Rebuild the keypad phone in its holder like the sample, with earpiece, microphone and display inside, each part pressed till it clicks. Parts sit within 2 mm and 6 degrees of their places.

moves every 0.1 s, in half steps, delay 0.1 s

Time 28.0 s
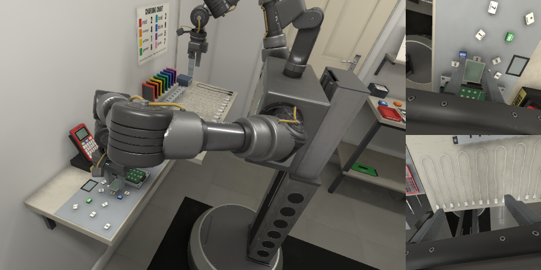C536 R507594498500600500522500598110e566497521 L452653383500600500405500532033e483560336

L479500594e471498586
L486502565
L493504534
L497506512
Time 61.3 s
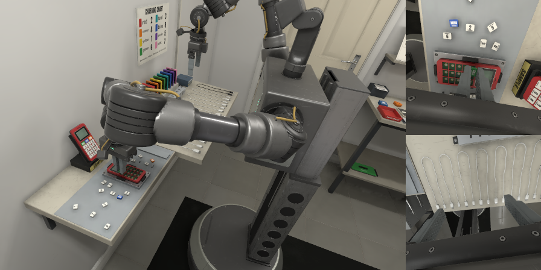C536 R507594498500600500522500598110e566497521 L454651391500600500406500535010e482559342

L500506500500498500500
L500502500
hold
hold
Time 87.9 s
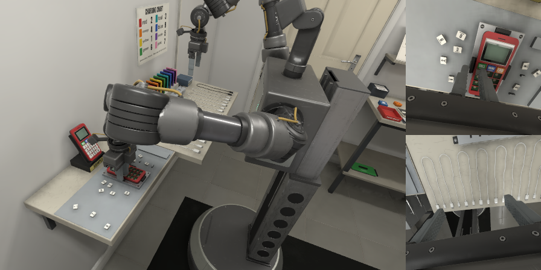C536 R507594498500600500522500598110e566498521 L457654387500600500532500595020e483558339

hold
hold
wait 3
L499506498
L499500498
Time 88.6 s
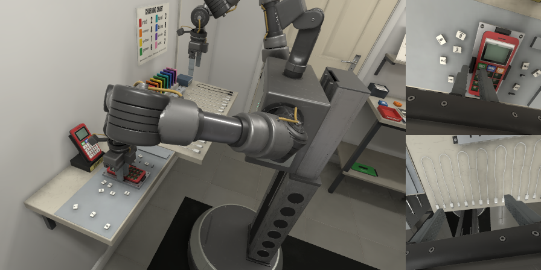C536 R507594498500600500522500598110e566498521 L457654387500600500532500595020e483558339

L499490498500498500500
L498482496500492500500
L499482492500472500500
L497492484500448500500
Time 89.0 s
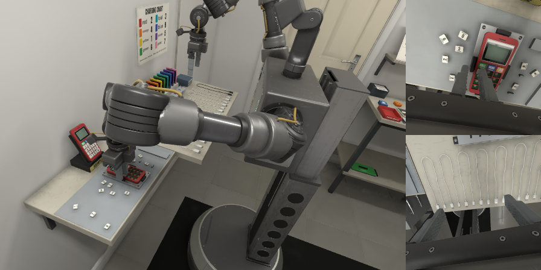C536 R507594497500600500522500598110e566498521 L456652386500600500524500597020e484557338

L492498475500420500500e505508481
L489500468500398500500e506508478
L488500466500388500500e507512475
L490502465500384500500e507516475
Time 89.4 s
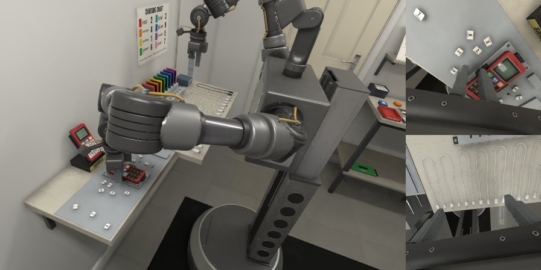C536 R507594497500600500522500598110e566497521 L454651381500600500459500591020e485559333

L490502467499388498500
L491504469500394500500
L492514475498416501500
L494522481498440501500
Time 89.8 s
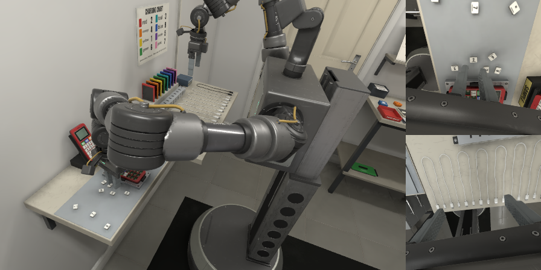C536 R507594498500600500522500598110e566497521 L452653374500600500409500541020e486563328

L496522491500468500500
L498516496500488500500
L500510500
hold
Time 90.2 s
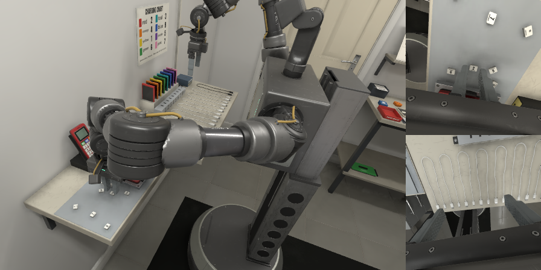C536 R507594498500600500522500598110e566497521 L452656373500600500404500527020e486566328

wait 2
L500500500
L500504500
L500510500500498500500
L500516500
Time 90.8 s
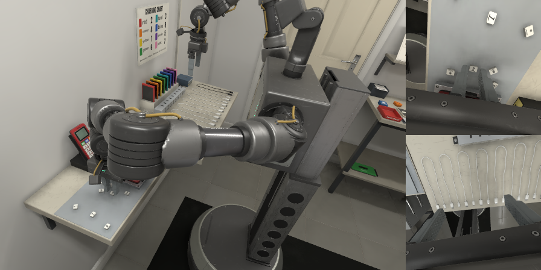C536 R507594498500600500522500598110e566497521 L452657373500600500404500527020e486566328

L500514500
L502510499
hold
hold
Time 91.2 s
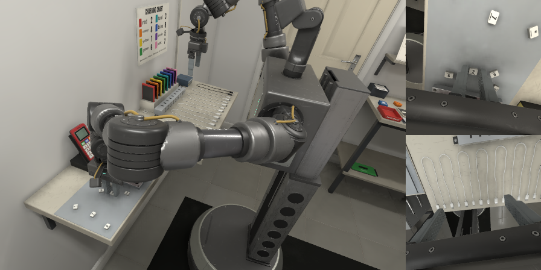C536 R507594498500600500522500598110e566497521 L452659373500600500404500527020e486568328

hold
L500500500500500500491
hold
hold
hold
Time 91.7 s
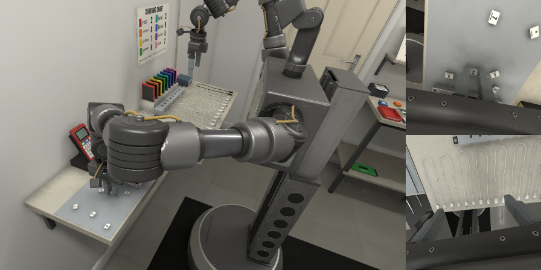C536 R507594498500600500522500598110e566497521 L452659373500600500404500527014e486568328

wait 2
L502494504500506500500
L501486508500516500500
L506470519500540500500e501468513
L511458530500564500500
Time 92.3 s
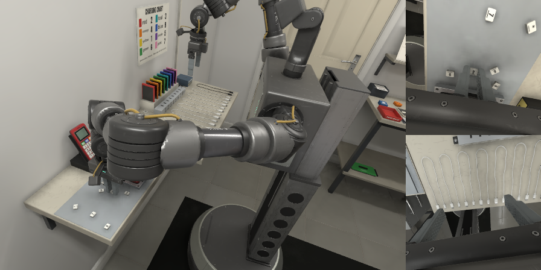C536 R507594497500600500522500598110e566497521 L452657375500600500408500539014e486565329

L514460542500588500500
L516472548500602500500
L517486549500608500500
L517494549500610500500e490478539
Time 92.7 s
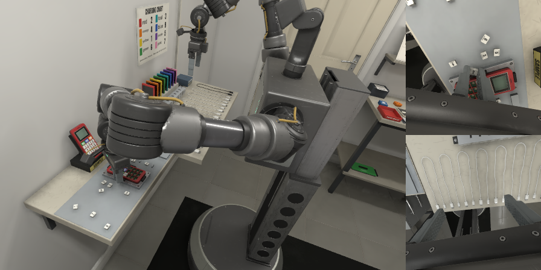C536 R507594498500600500522500598110e566497521 L455650384500600500454500589014e484559335

L517500549500608500500e489480541
L517500545500598500500e490484539
L513502536502576499500
L508506523502552499500
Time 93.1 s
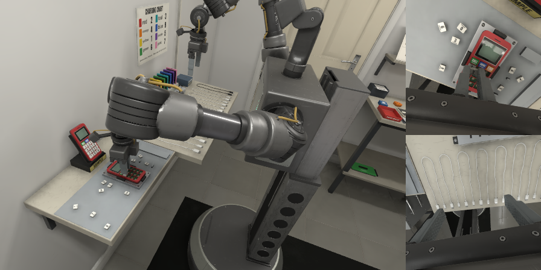C536 R507594498500600500522500598110e566497521 L459651393500600500520500598014e482555343

L503508512500528500500
L502508504
hold
hold
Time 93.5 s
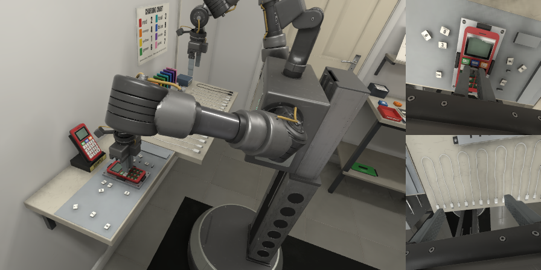C536 R507594497500600500522500598110e566497521 L459652394500600500532500595014e482556344

L500500500
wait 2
L500502500
L500504500
L500510500
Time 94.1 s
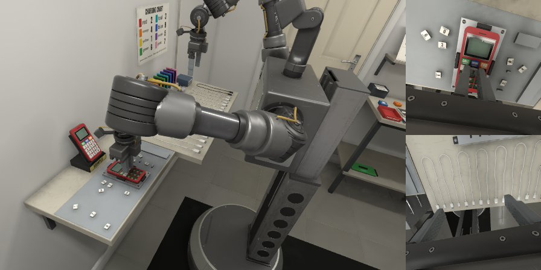C536 R507594498500600500522500598110e566497521 L459652394500600500532500595014e482556344

L500512500
L500512500500502500500
L500506500
hold
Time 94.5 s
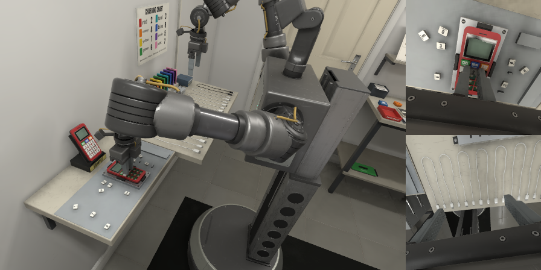C536 R507594498500600500522500598110e566497521 L459654394500600500533500594014e481557344

hold
L500502500500500500506
L500500500
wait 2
L500496500
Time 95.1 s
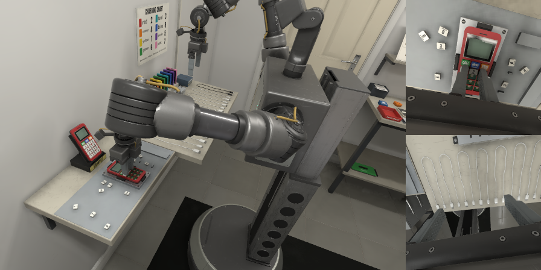C536 R507594498500600500522500598110e566497521 L459654394500600500533500594020e481557344

L500494500
L498494494
L496496486
L495498483
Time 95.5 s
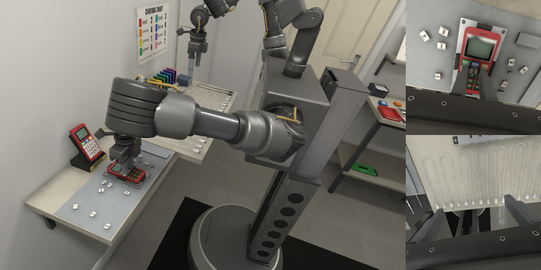C536 R507594498500600500522500598110e566497521 L459653394500600500533500594020e482557343

L496500484
L498508490
L498514496
L500514500
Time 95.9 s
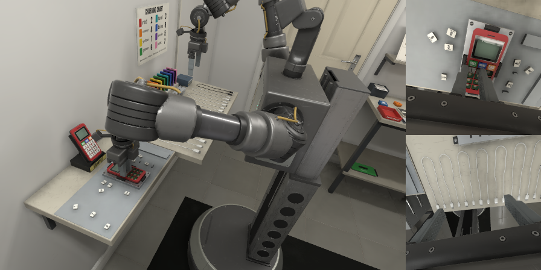C536 R507594497500600500522500598110e566497521 L458654391500600500533500594020e482558342

L500512500
hold
L500512500499500498500
hold
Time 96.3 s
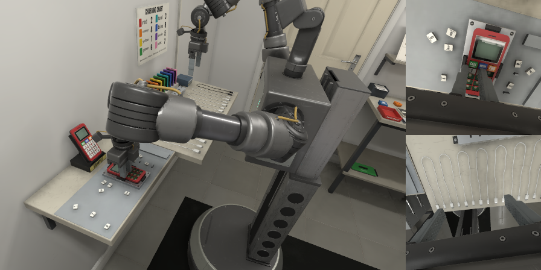C536 R507594498500600500522500598110e566497521 L458654391499600500533500595020e482558342

hold
L500508500
L500502500
L500492500
L499482498
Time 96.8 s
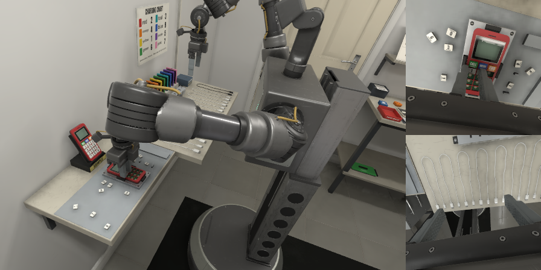C536 R507595498500600500522500598110e566497521 L458654391500600500533500595020e482558342

L492482492500498500500
L483490481500496500500
L469500468500494500500e505498487
L458506457500492500500e503504488
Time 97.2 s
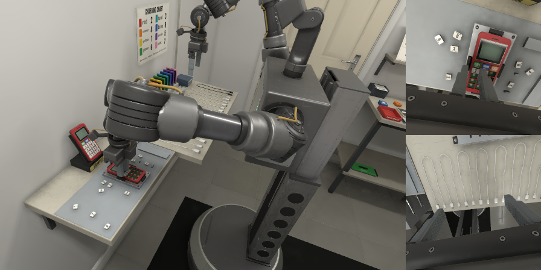C536 R507594498500600500522500598110e566497521 L454651388500600500530500595020e483556340

L459516459500494500500
L469524468500496500500
L484522483e496526491
L495514493500498500500e496526491
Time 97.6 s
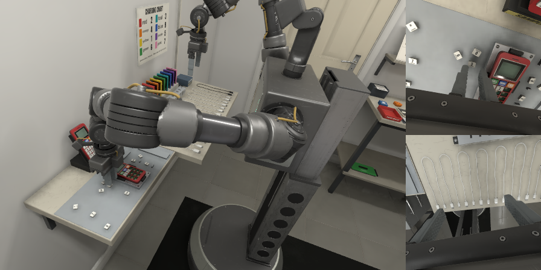C536 R507594497500600500522500598110e566497521 L448655381500600500527500596020e483560338

L499506498
hold
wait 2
L501502502
L500506500
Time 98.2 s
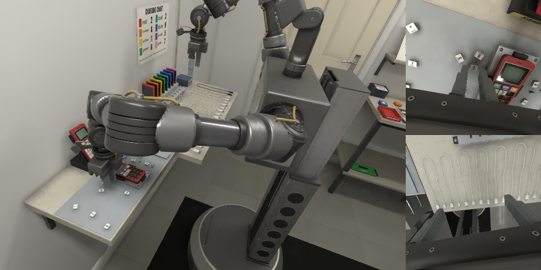C536 R507594498500600500522500598110e566497521 L448656381501600500527500596020e483562337

L500512500
L500514500
L500512500500502500500
L500508500
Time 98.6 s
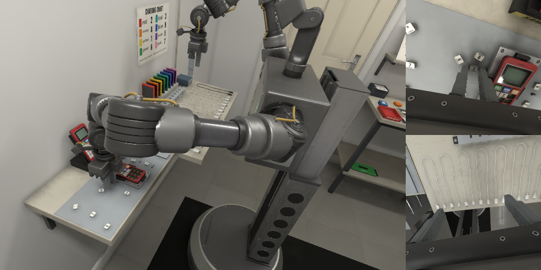C536 R507594497500600500522500598110e566497521 L448659381501600500527500596020e482564337

hold
hold
L500500500500500500491
hold
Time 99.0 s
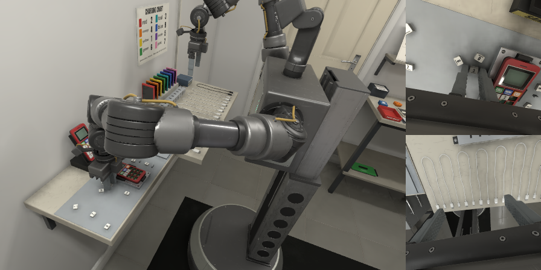C536 R507594498500600500522500598110e566497521 L448659381501600500527500596020e482564337

hold
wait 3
L502494499
L503486501
L504472505
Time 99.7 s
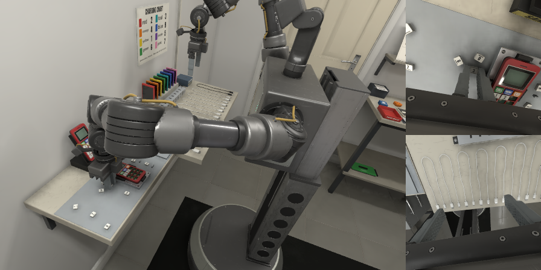C536 R507594498500600500522500598110e566497521 L448658381500600500527500596014e482563337

L510460513
L525460533500502500500
L540470553500506500500
L550486566500506500500
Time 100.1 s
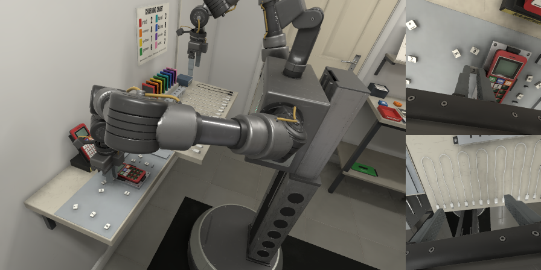C536 R507594497500600500522500598110e566497521 L451652385500600500528500596014e483559339

L551496568500506500500
L541504554
L525506533500504500500
L511508515
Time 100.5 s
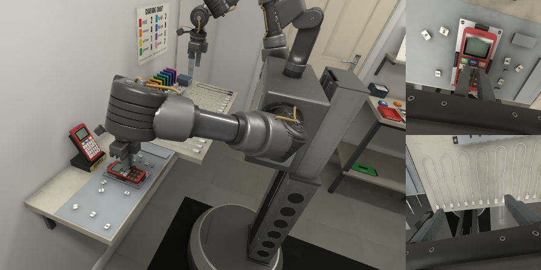C536 R507595498500600500522500598110e566497521 L460651397500600500532500595014e481559345

L504508505
hold
hold
hold
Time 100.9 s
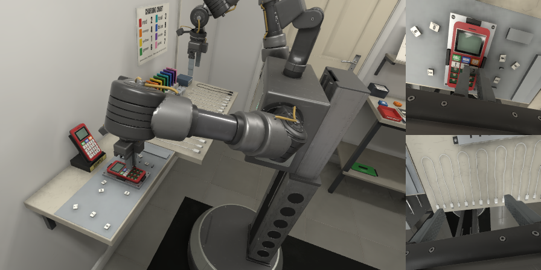C536 R507594497500600500522500598110e566497521 L461652398500600500533500595014e480559346

L500502500e502494504
L500504500
L500508500
L502512499
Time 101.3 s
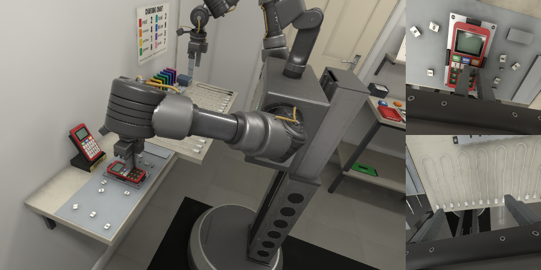C536 R507594498500600500522500598110e566498521 L461653398500600500533500595014e480559346

L502512499
L500508500
hold
hold
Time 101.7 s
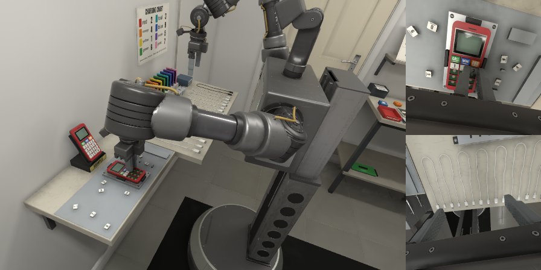C536 R507594498500600500522500598110e566497521 L461654398500600500533500595014e480560346

hold
L500502500500500500510
L500500500500500500506
hold
L499500498
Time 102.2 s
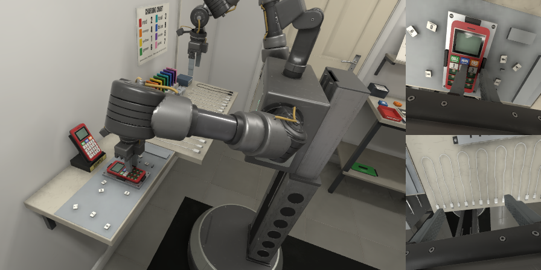C536 R507595498500600500522500598110e566498521 L461654398500600499533501595020e480560346

L499496498
L500494500
L501494508
L502496514
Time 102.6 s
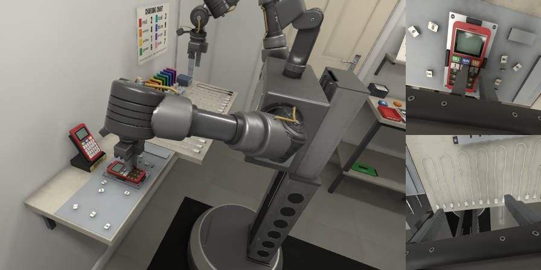C536 R507594497500600500522500598110e566498521 L461653398500600500533500595020e480559346

L503498516
L503502516
L502508510
L502512504
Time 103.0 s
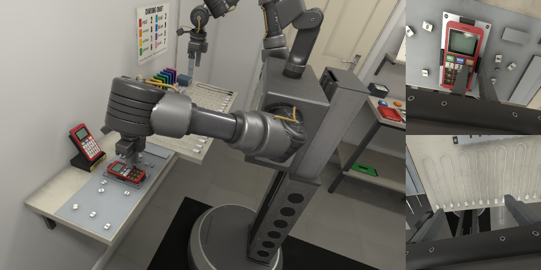C536 R507594498500600500522500598110e566498521 L462653402500600500533500595020e479560349

L500512500
L500514500
hold
hold
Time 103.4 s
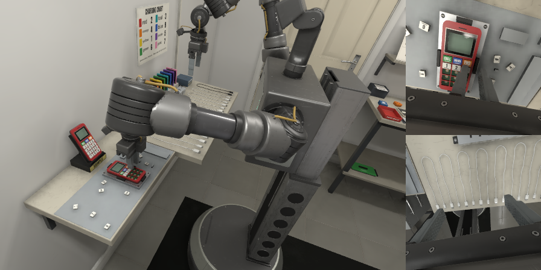C536 R508594498500600500522500598110e566497521 L462654402499600499533501595020e479560349

L500512500501500497500
hold
hold
L500508500
L500500500
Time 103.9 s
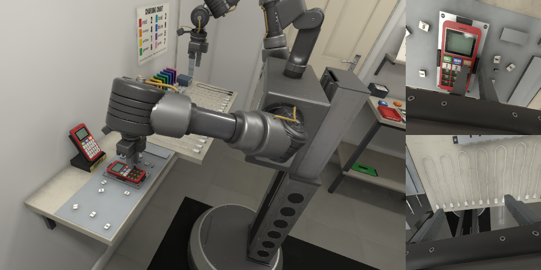C536 R507594498500600500522500598110e566498521 L462654402499600499533501595020e479560349

L500490500502498499500
L502482504502494499500
L504484514500478500500
L505490526500458500500
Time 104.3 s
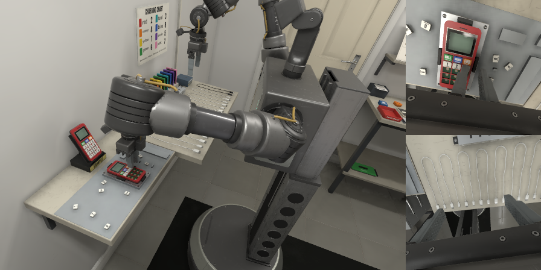C536 R507594497500600500522500598110e566498521 L462652403500600500526500596020e480559350

L505498543500428500500
L505500559500406500500e487510547
L507504562500398500500e489506555
L509506561500402500500e493496560
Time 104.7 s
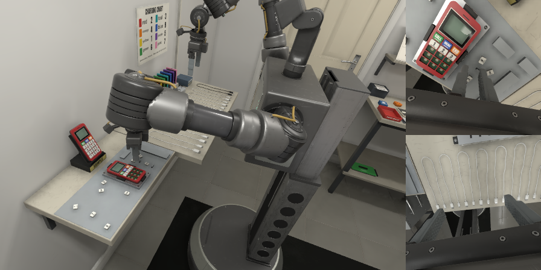C536 R507594498500600500522500598110e566497521 L463652413500600500468500595020e477560358

L507514547500424500500e494502548
L504522531500448500500e494512533
L502522514500472500500
L500516504
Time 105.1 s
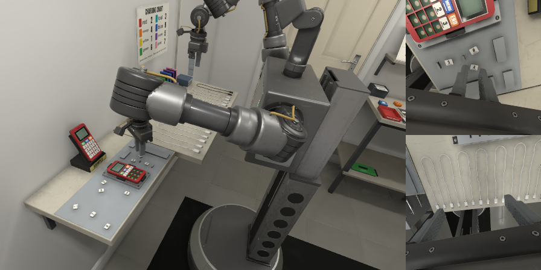C536 R507595498500600500522500598110e566497521 L464655420500600500433500574020e476562366

hold
hold
hold
hold
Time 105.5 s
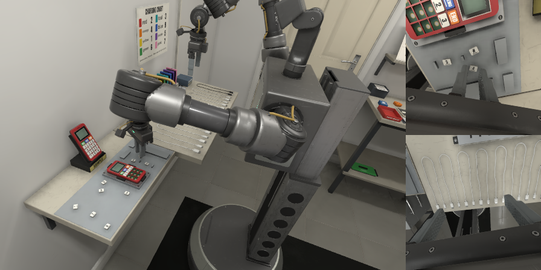C536 R507594498500600500522500598110e566497521 L464656421500600500432500574020e476563366

L500504500
L500506500
L500512500
L500516500500498500500
